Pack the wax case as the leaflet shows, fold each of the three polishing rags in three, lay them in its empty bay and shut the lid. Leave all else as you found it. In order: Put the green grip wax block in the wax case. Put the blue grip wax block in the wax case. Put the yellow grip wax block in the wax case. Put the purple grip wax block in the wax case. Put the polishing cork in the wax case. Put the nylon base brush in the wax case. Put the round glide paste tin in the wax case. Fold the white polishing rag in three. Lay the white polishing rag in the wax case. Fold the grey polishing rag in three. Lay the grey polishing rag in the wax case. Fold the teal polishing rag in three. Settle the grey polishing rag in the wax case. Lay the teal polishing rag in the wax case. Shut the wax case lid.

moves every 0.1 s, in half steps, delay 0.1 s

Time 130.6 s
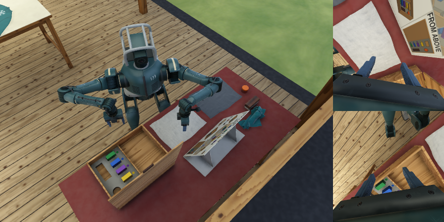C555 R417825452500600501597500524076e345778473 L526828452500600500506500400070e573792506

B481523583
B482523581
B482522578
B483520574
B484519568
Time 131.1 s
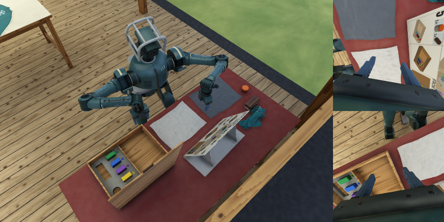C555 R459825460500600500584500554076e387778457 L562828495499600500538500407070e590792566

B486517562
B488516556
B489514549
B491512541
B493509533
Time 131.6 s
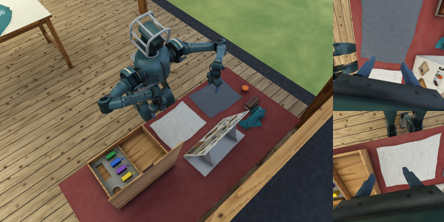C555 R483825472500600500571500570076e412778454 L576828528499600500556500417070e590792601

B495507525
B497505516
hold
B501502501
B502505500
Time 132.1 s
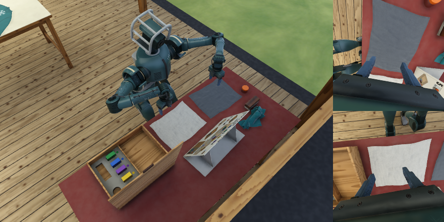C555 R490825477500600500566500575076e419778454 L580828539499600500561500421070e589792610

B504510500
B507516500
B509520500
B511524500
B512527500
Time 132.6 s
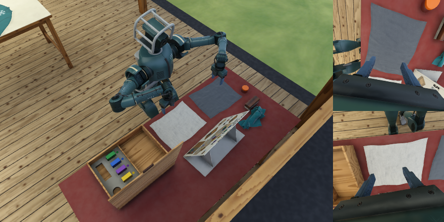C555 R496825480500600500566500575076e425778457 L586828541500600500561500421070e595792613

B513531500
B514533500
B515536500
B516537500
B517538500
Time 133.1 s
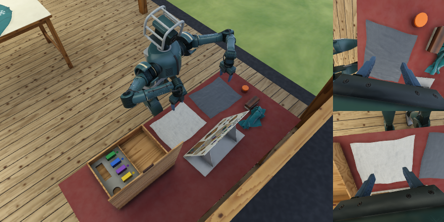C555 R512825487500600500566500575076e441778464 L602828548499600500561500421070e611792620

B518538500
B518539500
B517539500
B516538500
B515536500
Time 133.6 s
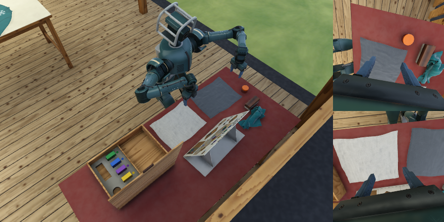C555 R533825496500600500566500575076e461778473 L622828557499600500561501421070e631792629

B515534500
B514531500
B513528500
B511524500
B509520500
